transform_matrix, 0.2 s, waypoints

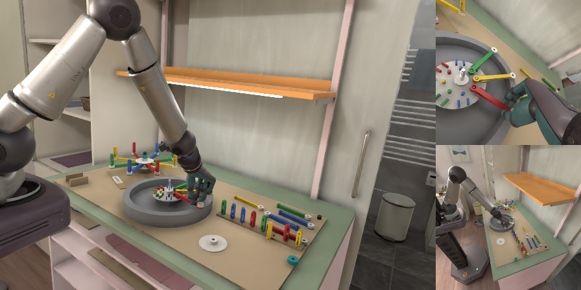R 506 -193 66, -8 2 -100, 99 -13 -9, 7, tips 14 34 124, 23 56 126, 6 56 126, -10 42 56, -22 42 51. Base. Camera -212 -633 483, 86 45 -26, 48 -87 8
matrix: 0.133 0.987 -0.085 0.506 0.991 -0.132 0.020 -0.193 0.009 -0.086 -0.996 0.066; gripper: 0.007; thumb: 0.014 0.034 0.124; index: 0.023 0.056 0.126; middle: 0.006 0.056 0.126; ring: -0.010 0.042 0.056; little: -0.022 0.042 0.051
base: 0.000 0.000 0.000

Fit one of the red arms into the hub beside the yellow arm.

matrix: 0.133 0.987 -0.085 0.506 0.991 -0.132 0.020 -0.193 0.008 -0.087 -0.996 0.066; gripper: 0.030; thumb: 0.015 0.022 0.124; index: 0.024 0.070 0.126; middle: 0.006 0.069 0.125; ring: -0.010 0.041 0.058; little: -0.022 0.040 0.054
base: -0.001 0.000 0.000
